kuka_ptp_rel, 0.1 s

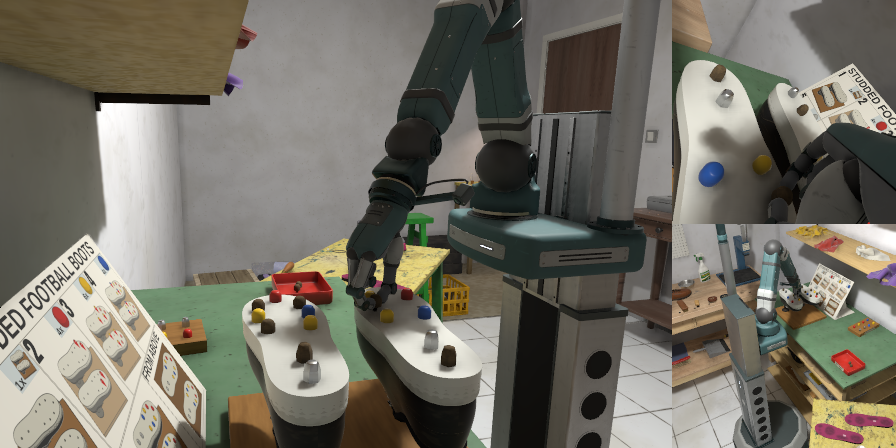R joints -38 19 125 -1 0, 445 316 184, 0 0 -100, 79 61 0, 3, tips 18 33 107, 18 60 109, 7 44 67. Torso joints 713. Base. Camera 638 882 409, -24 -95 -19, -97 24 1

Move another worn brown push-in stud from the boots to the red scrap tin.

PTP_REL {A1 0.31, A2 -1.01, A3 0.08, A4 0.94, A5 -0.24}
GRIP(0.0)
SET_middle({middle_x 0.0, middle_y 0.0, middle_z -1.8})
